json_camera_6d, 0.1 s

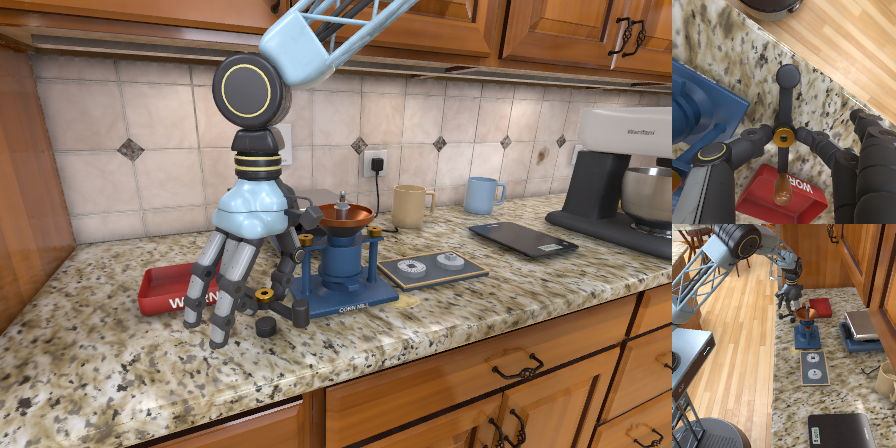R -106 105 487, -3 95 30, -62 22 -75, 27, tips 0 -26 175, 30 95 177, 0 24 178, -30 95 176. Camera 1234, 2 -95 -31
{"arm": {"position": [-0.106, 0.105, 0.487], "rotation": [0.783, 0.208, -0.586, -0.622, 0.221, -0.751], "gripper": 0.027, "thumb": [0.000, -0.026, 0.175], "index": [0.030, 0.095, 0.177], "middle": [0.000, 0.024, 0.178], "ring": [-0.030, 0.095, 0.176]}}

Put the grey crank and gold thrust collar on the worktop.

{"arm": {"position": [-0.106, 0.109, 0.489], "rotation": [0.781, 0.210, -0.588, -0.624, 0.220, -0.750], "gripper": 0.012, "thumb": [0.000, -0.001, 0.165], "index": [0.030, 0.095, 0.177], "middle": [0.000, -0.015, 0.159], "ring": [-0.030, 0.095, 0.176]}}
